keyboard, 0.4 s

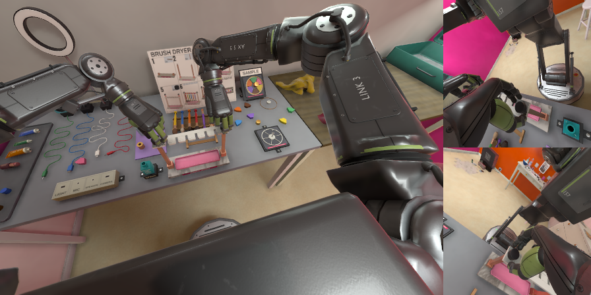R 7 399 364, 0 100 0, 33 0 -95, 34, tips 15 23 124, 24 71 125, 6 72 125, -10 41 62, -22 40 56. L -226 399 299, 0 100 0, -87 0 48, 34, tips 15 -22 124, 24 -71 126, 6 -71 125, -10 -41 62, -21 -40 56. Base. Head -16 56. Camera 626, 0 83 55, 100 0 0

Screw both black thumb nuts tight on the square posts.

R> a1 r1 s1 q41 x1 L> a2 q41 ring 0 0 1 little 0 0 1
